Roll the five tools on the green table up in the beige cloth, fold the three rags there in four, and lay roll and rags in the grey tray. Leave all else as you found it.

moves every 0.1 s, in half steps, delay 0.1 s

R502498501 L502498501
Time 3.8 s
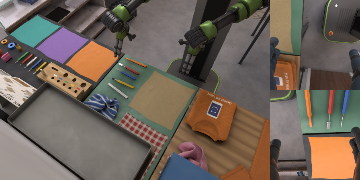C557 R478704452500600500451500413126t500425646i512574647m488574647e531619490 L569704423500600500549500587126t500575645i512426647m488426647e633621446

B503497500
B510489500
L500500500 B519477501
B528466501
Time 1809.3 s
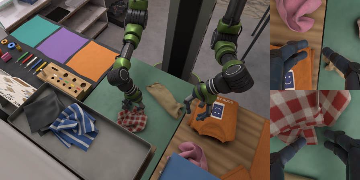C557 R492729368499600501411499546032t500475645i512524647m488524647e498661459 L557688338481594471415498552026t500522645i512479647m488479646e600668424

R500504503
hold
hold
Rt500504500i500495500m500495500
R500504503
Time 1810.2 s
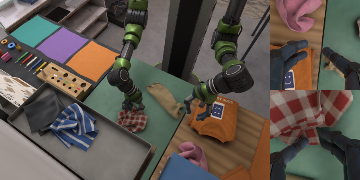C557 R492729368499600500411499546019t500481645i512517647m488517647e498661459 L557688338481594471415498552026t500522645i512479647m488479646e600668424

Rt500505500i500495500m500495500
Rt500505500i500495500m500495500
Rt500505500i500495500m500495500
Rt500504500i500495500m500494500
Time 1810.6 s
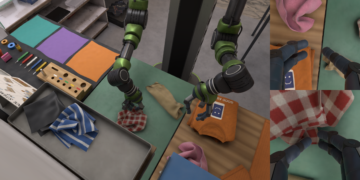C557 R492729368499600500411499546008t500487645i512512647m488512647e498661459 L557688338481594471415498552026t500522645i512479647m488479646e600668424

Rt500504501i500495500m500494500
Rt500504501i500495500m500494500
Rt500504501i500494500m500494500
Rt500505500i500494499m500494499
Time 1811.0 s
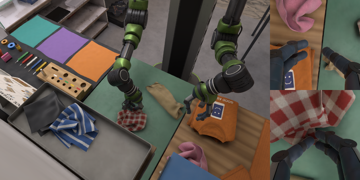C557 R492729368499600500411499546000t500491646i512508647m488505647e498661459 L557688338481594471415498552026t500522645i512479647m488479646e600668424

Rt500505500i500493499m500495499
Rt500504498i500496498m500496498
Rt500509495i500492496m500492496
Rt500515492i500488494m500487494
Rt500516492i500487494m500487494
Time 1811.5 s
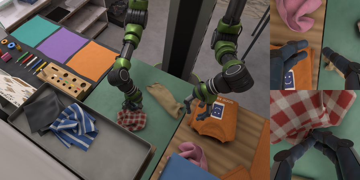C557 R492729368499600500411499546000t500494645i512504646m488503646e498661459 L557688338481594471415498552026t500522645i512479647m488479646e600668424

hold
Rt500513494
R503502502
hold
hold
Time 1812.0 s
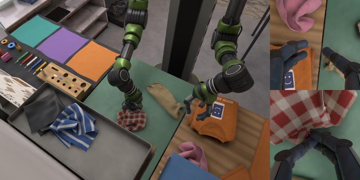C557 R492730368499600500411499546000t500496644i512501646m488502646e498661459 L557688338481594471415498552026t500522645i512479647m488479646e600668424

R502502501
hold
hold
R503502502
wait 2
R502502501
hold
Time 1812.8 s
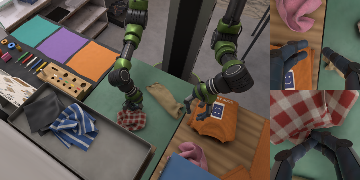C557 R493730367499600500411499546000t500497644i512501646m488502646e498661459 L557688338481594471415498552026t500522645i512479647m488479646e600668424

hold
R503502502
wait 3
R502494501
R502486501
R501478498
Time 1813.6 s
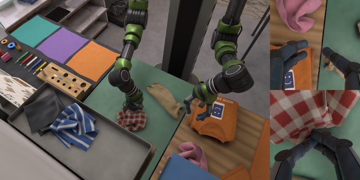C557 R493729367499600500411499546000t500496644i512501646m488501646e498661458 L557688338481594471415498552026t500522645i512479647m488479646e600668424

R501474498
R501474498
R503476500
hold
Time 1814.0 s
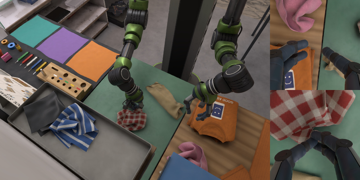C557 R493725367499600500411499546000t500497644i512501646m488501646e498661458 L557688338481594471415498552026t500522645i512479647m488479646e600668424

R502492501
Rt500506498i500496498m500496498
hold
Rt500505498i500497498m500497498
Rt500502499i500499499m500499499
Rt500499500i500501500m500501500
Rt500499500i500499500m500500499
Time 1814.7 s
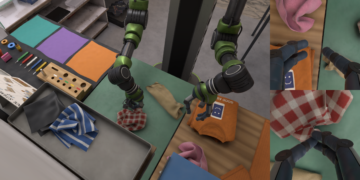C557 R494724366499600501411499546000t500495645i512504646m488504646e499661458 L557688338481594471415498552026t500522645i512479647m488479646e600668424

Rt500501500m500499499
Rm500498499
hold
Rt500494500i500506500m500506500
Rt500482501i500518501m500518501
Rt500476501i500519500m500523501
Rt500480500i500521500m500520500
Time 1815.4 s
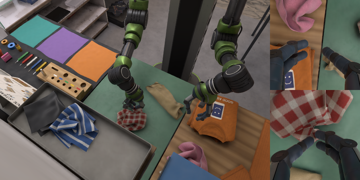C557 R494724366499600501411499546018t500481646i512516647m488517647e499661458 L557688338481594471415498552026t500522645i512479647m488479646e600668424

hold
Ri500508500
hold
hold
